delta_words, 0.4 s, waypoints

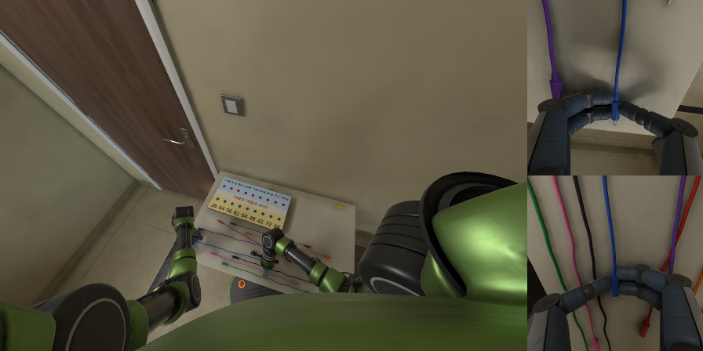R 22 986 104, 0 100 0, 27 0 96, 5, tips 0 -12 127, 12 10 130, -12 10 130. L -374 986 208, 0 100 0, -23 0 -97, 5, tips 0 12 127, 12 -10 129, -12 -10 129. Base. Camera 984, 0 84 54, 100 0 0

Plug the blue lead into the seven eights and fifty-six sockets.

R left 1 up 8 away 1 tipaway 0 close 5t500507497i500494497m500494498 L right 3 up 7 tipaway 0 close 5t500494497i500505498m500505498
